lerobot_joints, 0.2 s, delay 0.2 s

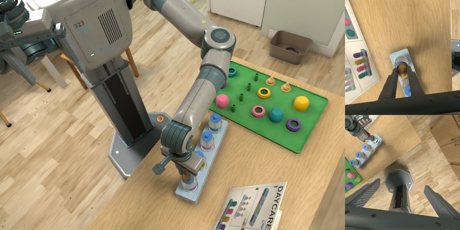R joints 135 49 -84 128 -42 100 -64, 339 -218 544, 0 1 -100, -50 -87 -1, 128. L joints 81 3 -87 71 80 -89 -8, 652 -78 162, 0 0 -100, -97 -23 0, 26. Torso joints 856. Base. Camera 946 -227 998, -51 26 -82, 63 76 -14
{"right_j1.pos": 134.6, "right_j2.pos": 48.9, "right_j3.pos": -84.2, "right_j4.pos": 128.3, "right_j5.pos": -42.1, "right_j6.pos": 100.3, "right_j7.pos": -64.3, "right_grip.pos": 100, "left_j1.pos": 80.6, "left_j2.pos": 2.7, "left_j3.pos": -87.2, "left_j4.pos": 71.4, "left_j5.pos": 80.3, "left_j6.pos": -88.9, "left_j7.pos": -8.2, "left_grip.pos": 21, "t1.pos": 856.2, "forward.pos": 0.0, "left.pos": 0.0, "turn_left.pos": 0.0}

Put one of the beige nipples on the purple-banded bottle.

{"right_j1.pos": 134.7, "right_j2.pos": 48.8, "right_j3.pos": -84.2, "right_j4.pos": 128.3, "right_j5.pos": -42.1, "right_j6.pos": 100.3, "right_j7.pos": -64.2, "right_grip.pos": 100, "left_j1.pos": 76.8, "left_j2.pos": 10.6, "left_j3.pos": -83.0, "left_j4.pos": 80.6, "left_j5.pos": 78.4, "left_j6.pos": -79.5, "left_j7.pos": -7.9, "left_grip.pos": 20, "t1.pos": 856.2, "forward.pos": 0.1, "left.pos": -0.1, "turn_left.pos": 0.0}
